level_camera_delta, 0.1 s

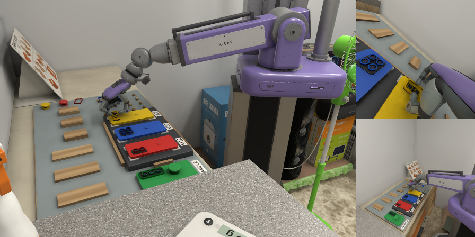R -228 475 961, -4 100 -2, -91 -4 -41, 7, tips 18 28 105, 18 66 106, 7 33 70, -8 29 64, -17 31 57. Base. Camera 526, 0 45 89, 100 0 0

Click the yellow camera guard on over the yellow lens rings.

R500505500499500502493t500509496i502489495m500500500r500500499l501500501 B500500500
